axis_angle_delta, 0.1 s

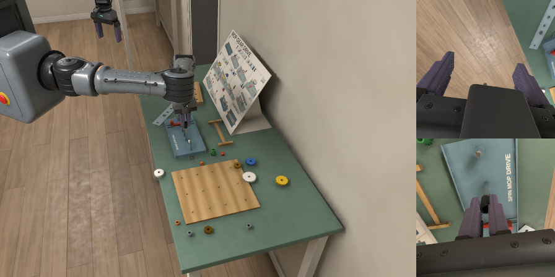R 393 -443 123, 1 0 -100, -67 74 0, 15. L 530 20 372, 0 0 -100, 0 -100 0, 94. Base. Camera -649 -1058 1067, 68 33 -65, 44 -90 0

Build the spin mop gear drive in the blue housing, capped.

right position: 0.0 0.1 -0.4; gripper: 0.0
left position: 0.0 0.0 0.0
base: 0.0 0.0 0.0
